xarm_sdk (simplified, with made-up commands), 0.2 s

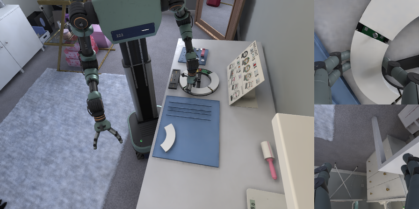R 470 -290 137, 55 0 -83, 0 100 0, 126, tips 0 -75 146, 12 74 147, -12 74 147. L 126 353 27, 3 2 -100, -66 75 0, 53, tips 0 35 145, 12 -34 147, -12 -35 147. Base. Camera 1085 -78 1121, -63 10 -77, 25 96 -8
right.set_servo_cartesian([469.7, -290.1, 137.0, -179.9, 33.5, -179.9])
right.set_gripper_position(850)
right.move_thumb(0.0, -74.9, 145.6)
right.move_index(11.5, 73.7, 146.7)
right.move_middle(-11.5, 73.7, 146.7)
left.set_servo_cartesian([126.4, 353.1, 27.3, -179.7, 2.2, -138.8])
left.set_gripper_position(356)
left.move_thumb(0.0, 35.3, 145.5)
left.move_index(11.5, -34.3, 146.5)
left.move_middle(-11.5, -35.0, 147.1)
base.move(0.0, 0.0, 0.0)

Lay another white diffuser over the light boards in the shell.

right.set_servo_cartesian([469.7, -289.8, 137.2, -179.8, 33.6, -179.8])
right.move_index(11.5, 73.6, 146.8)
right.move_middle(-11.5, 73.6, 146.8)
left.set_servo_cartesian([125.5, 353.3, 26.5, -179.7, 2.2, -138.8])
left.set_gripper_position(396)
left.move_thumb(0.0, 38.6, 145.5)
left.move_index(11.5, -38.6, 146.5)
left.move_middle(-11.5, -39.3, 147.1)
